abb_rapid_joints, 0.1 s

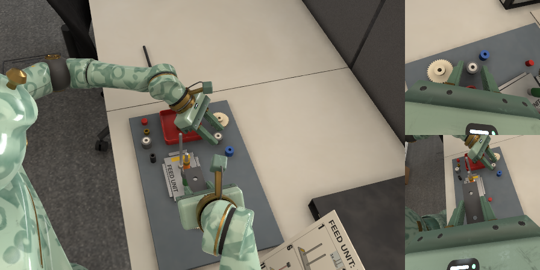R joints 77 50 -42 133 -119 89 -23, 473 -97 197, 23 67 -71, 95 -33 0, 35. L joints 76 36 -62 94 -128 62 -22, 656 81 43, 41 -58 -70, -81 -58 0, 41. Torso joints 151. Camera 264 -370 866, 35 46 -81, 82 -57 3
T_ROB_R: MoveAbsJ [76.6,50.0,-41.6,132.8,-118.8,89.2,-23.4], vmax, fine, tool0;
T_ROB_R: g_MoveTo 34.9;
T_ROB_L: MoveAbsJ [75.6,36.1,-62.3,94.4,-128.1,61.8,-22.4], vmax, fine, tool0;
T_ROB_L: g_MoveTo 40.8;
Set_torso [150.7];

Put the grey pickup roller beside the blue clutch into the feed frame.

T_ROB_R: MoveAbsJ [76.6,50.0,-41.6,132.8,-118.7,89.2,-23.4], vmax, fine, tool0;
T_ROB_R: g_MoveTo 0.0;
T_ROB_L: MoveAbsJ [74.9,34.7,-62.6,92.7,-128.7,60.6,-22.5], vmax, fine, tool0;
